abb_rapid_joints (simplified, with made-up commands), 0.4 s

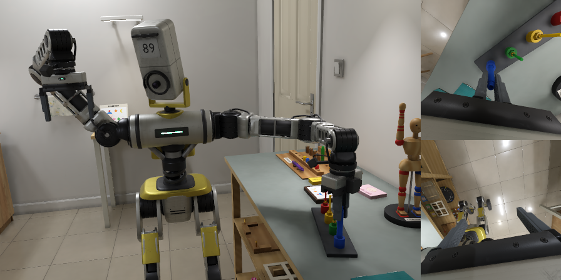R joints 8 139 27 102 -33 105 -151, 282 -289 398, 0 0 -100, 0 -100 0, 110. L joints 87 60 -79 72 -94 98 37, 499 435 109, 0 0 -100, -44 90 0, 15. Torso joints 333. Base. Camera 1336 -9 559, -96 11 -24, 13 99 -5
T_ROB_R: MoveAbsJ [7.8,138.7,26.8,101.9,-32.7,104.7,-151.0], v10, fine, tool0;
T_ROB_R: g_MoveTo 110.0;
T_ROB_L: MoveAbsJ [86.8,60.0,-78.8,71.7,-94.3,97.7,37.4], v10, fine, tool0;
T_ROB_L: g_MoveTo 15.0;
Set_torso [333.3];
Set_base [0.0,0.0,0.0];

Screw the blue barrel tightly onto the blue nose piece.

T_ROB_L: MoveAbsJ [86.5,60.1,-78.4,71.9,-94.6,97.7,-14.0], v10, fine, tool0;
T_ROB_L: g_MoveTo 8.1;
Set_base [-0.2,0.0,0.0];
